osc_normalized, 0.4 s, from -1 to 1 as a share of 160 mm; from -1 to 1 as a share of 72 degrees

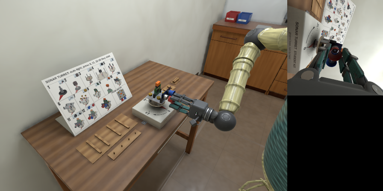R 568 0 147, 94 33 0, 0 0 100, 36. Base. Camera 137 490 648, 66 -46 -59, -58 -82 0

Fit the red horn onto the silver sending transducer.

[0.012, -0.006, 0.005, 0.000, 0.000, 0.007, 0.53, 0.000, 0.000, 0.000]
